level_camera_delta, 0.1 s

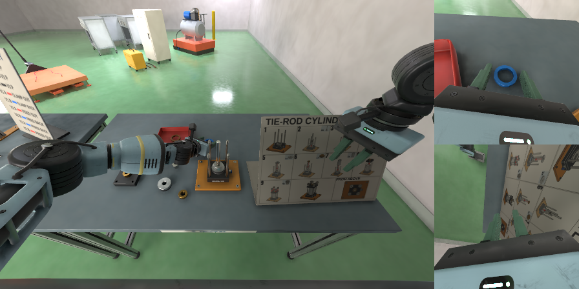R 311 284 225, -1 100 1, -43 -1 90, 26. L -43 487 509, 41 47 78, 88 0 -47, 60. Base. Head 0 45. Camera 504, 0 71 71, 100 0 0

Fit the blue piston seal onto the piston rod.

R500500500 L500499500500500500485 B500500500
